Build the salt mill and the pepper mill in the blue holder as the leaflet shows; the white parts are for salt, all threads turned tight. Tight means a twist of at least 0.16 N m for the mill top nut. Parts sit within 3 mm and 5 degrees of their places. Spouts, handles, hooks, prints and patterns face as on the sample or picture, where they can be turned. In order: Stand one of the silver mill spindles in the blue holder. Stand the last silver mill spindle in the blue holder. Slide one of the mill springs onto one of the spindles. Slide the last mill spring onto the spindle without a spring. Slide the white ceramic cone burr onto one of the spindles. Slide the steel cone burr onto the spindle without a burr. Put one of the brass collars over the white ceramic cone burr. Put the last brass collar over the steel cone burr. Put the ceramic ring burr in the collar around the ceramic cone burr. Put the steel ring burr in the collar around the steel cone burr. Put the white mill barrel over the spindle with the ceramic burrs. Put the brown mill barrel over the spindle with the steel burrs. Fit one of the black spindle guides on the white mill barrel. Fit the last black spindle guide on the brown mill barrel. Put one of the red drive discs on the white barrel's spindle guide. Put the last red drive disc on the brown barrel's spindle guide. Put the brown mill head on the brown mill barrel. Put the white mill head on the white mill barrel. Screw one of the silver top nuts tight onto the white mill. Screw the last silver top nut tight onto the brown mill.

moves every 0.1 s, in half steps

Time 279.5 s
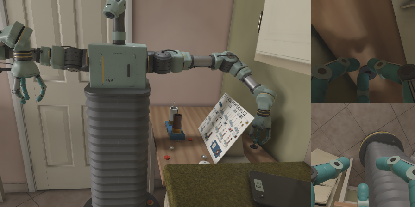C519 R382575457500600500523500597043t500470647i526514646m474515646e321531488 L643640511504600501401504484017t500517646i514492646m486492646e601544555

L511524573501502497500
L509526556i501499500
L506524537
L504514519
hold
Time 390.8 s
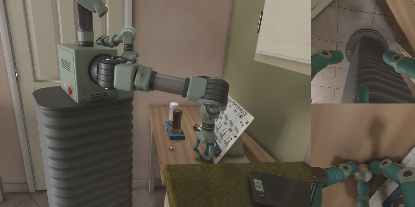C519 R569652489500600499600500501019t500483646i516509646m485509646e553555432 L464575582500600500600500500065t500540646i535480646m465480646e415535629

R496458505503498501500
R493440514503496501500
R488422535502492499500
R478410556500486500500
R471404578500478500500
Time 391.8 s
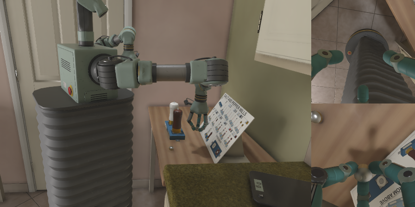C519 R560623513500600501597500522019t500483646i515509646m485509646e555539447 L464575582500600500600500500065t500540646i535480646m465480646e415535629

R458426609500474500500
R457428611500474500500
R457432614500474500500
R455434615500474500500
R456440617500474500500
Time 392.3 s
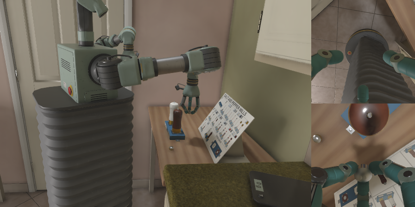C519 R552609536500600500592500540019t500483646i515509646m485509646e552531468 L464575583500600500600500500065t500540646i535480646m465480646e415535629

R455442618500474500500
R456450620502474499500
R454456621502476499500
R456470620502480499500
R456488613500486500500
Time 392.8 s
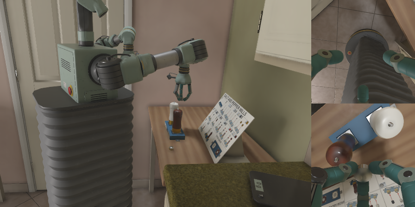C519 R543600561500600500584500555019t500483646i515509646m485509646e543526492 L464575583500600500600500500065t500540646i535480646m465480646e415535629

R464510592
R475530563
R486536533
R493526512
hold
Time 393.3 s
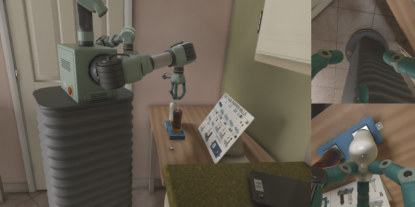C519 R539604575500600500582500558019t500483646i515509646m485509646e536531505 L464575583501600500600499500065t500540646i535480646m465480646e415535629

hold
R498498497
Ri488494494m512491493
hold
R496498498
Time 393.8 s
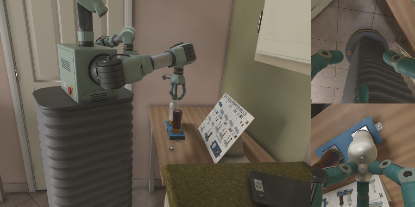C519 R538605575500600500582500558019t500483646i515509646m484508646e535532505 L463575583501600500600499500065t500540646i535480646m465480646e415535629

R492500498
R487500499
R486502500
R486502500
R487504499
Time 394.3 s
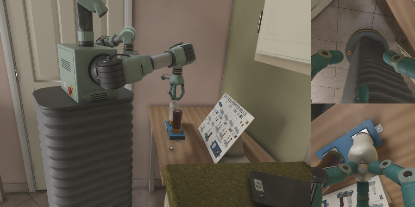C519 R536605576500600500582500558019t500483646i515509646m484508646e535532506 L464575583501600500600499500065t500540646i535480646m465480646e415535629

R490506500
R493508497
R496508498
R499506496
R499506496
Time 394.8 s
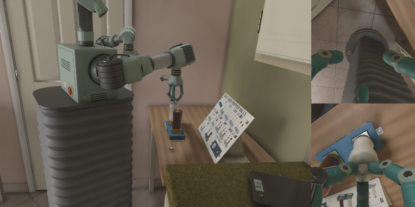C519 R535607576500600500582500558019t500483646i515509646m484508646e535533507 L464575583501600500600499500065t500540646i535480646m465480646e415535629

R499506496
R499506496
R499506496
R498506497
R498506497i489492494m513492493
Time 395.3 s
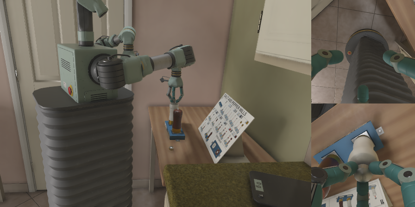C519 R535609576500600500582500558019t500483646i515509646m484508646e535534507 L464575583501600500600499500065t500540646i535480646m465480646e415535629

R498504497
R498506497
R498496497
hold
hold
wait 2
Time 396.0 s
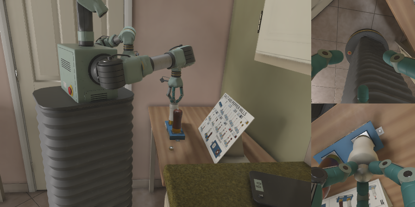C519 R535609576500600500582500558019t500483646i515509646m484508646e535534507 L464575583500600500600500500065t500540646i535480646m465480646e415535629

hold
R499498496502514499500t500513494i485491492m517491491
R499498496502534499500t500520489i476486485m526486483
R499498496502570499500t500524486i472484480m529483478
R498498497500602500500
R498496497500624500500m529482478
